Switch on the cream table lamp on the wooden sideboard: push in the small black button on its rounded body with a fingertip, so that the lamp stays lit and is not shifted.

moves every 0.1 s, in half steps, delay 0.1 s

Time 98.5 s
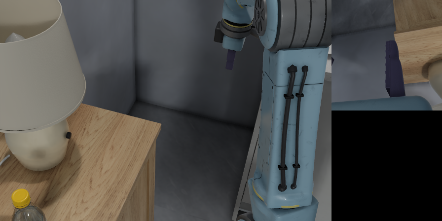C544 R542659452500600499471499404072e546576377

hold
R490502498503502500500
R472504495504502501500
R450510494509504501500
R433518494514506505500
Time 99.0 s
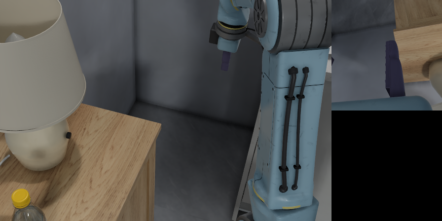C544 R536660451500600503469503405072e545575376

R421526494515506506500
R420530495514504508500
R421534498512502511500
R425536499512500514500
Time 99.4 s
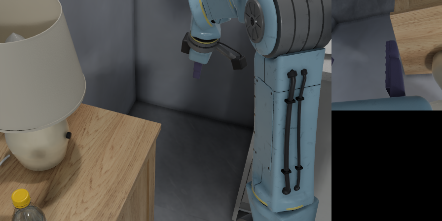C544 R519667450494599514466511407072e542575375

R425540496511498515500
R423540492510498517500
R425540492509496519500
R425540489509494521500
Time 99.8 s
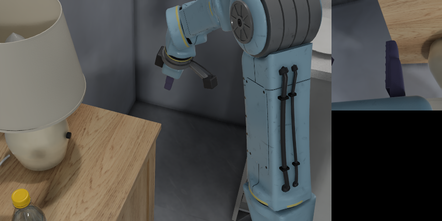C544 R503675449482596521466514407072e537577378

R425540489507494525500
R423540485506492526500
R433534484504492525500
R447526485504494522500
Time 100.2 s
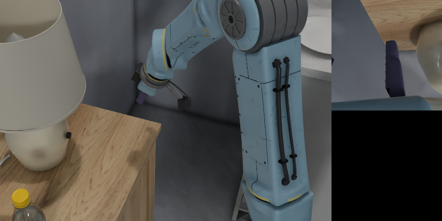C544 R487684445464590523468512406072e536579385

R456522486502494521500
R458520487503494520500
R465518487502494518500
R469516488500494514500
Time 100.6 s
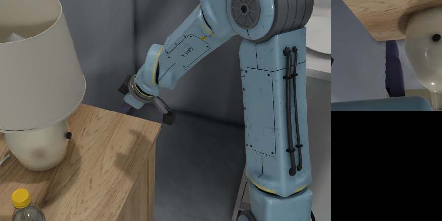C544 R478688442451584523471509405072e543583396

R472512490500494514500
R470512487500494514500
R474512489500496517500
R464514485499494522500
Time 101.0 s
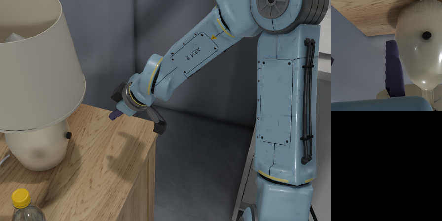C544 R473691440443580521474507404072e552589407

R457516482499494526500e562598603
R455516481499492526500e544600590
R461514480498492523500
R475510487498496516500
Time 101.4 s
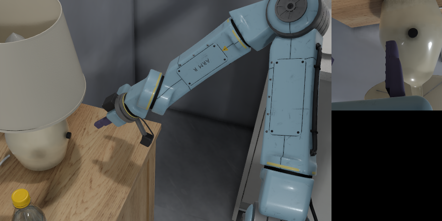C544 R463694435428567517479501402072e566612431

R487506494499498509500
hold
hold
hold
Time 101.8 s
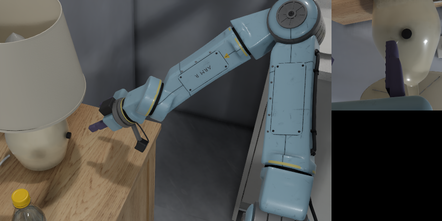C544 R461695434425564516480500402072e568617434

R489508492
R474518484
R465522483
R466518486
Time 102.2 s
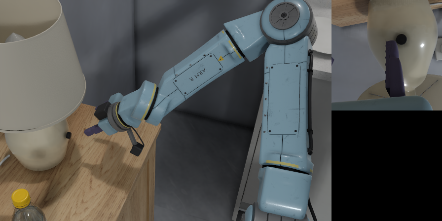C544 R457698432425564515480500402072e563621437

R471512492
R477508498
R482504502
R484500501
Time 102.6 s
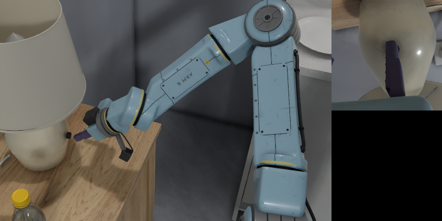C544 R451700431425564515480500402072e557623438

R488498504
R490500503e493504503
R494500501e498506503
hold
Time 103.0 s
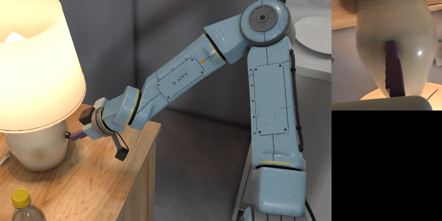C544 R450700431425564515480500402072e555623439

hold
R506500499
R515500496
R532498493
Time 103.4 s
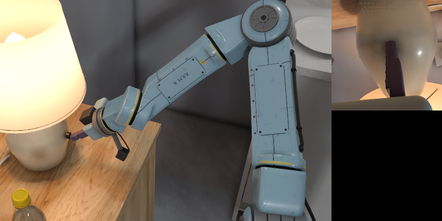C544 R451700431425564515480500402072e557623439

R549496490
R564490486e562490488
R573486483e573486480
R575484484e574480474
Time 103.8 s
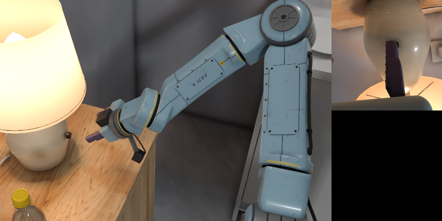C544 R464698428425564516479500402072e569621436

R566484486e567480471
R551488490e552484475
R533492491e534490483
R518496495
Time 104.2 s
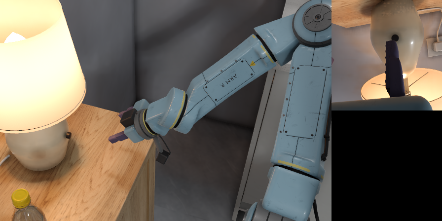C544 R475695426425564516479500402072e581617431

hold
hold
hold
hold
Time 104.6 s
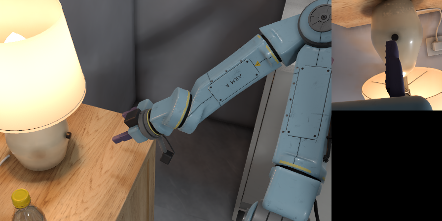C544 R476695426425564515480500402072e582617430

hold
hold
hold
hold
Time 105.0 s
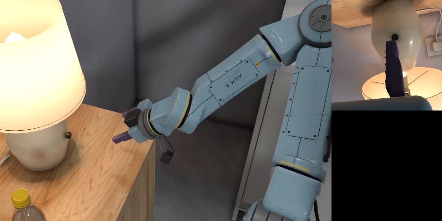C544 R476695426425564515480500402072e582617430

hold
hold
hold
hold
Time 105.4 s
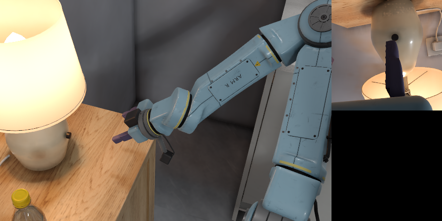C544 R476695426425564515480500402072e582617430

hold
hold
hold
hold
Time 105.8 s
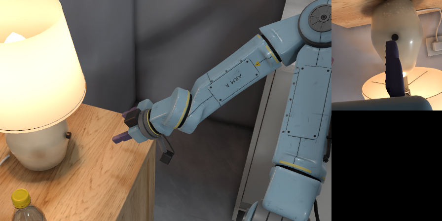C544 R476695426425564515480500402072e582617430

done
